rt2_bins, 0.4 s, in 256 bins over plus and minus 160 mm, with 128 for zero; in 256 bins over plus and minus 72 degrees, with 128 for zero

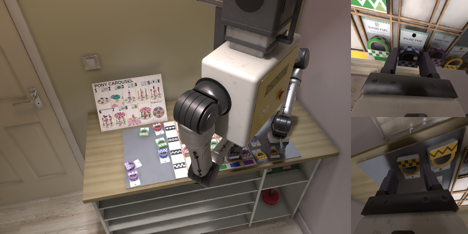R -64 -314 55, 0 0 -100, 73 69 0, 60. L 91 -156 60, 0 1 -100, -64 -77 -1, 50. Base. Camera -315 715 1183, 49 -54 -68, -77 -64 -5

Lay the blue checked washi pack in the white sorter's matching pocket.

0 128 129 112 128 128 128 91 129 129 114 127 128 128 119 128 128 128
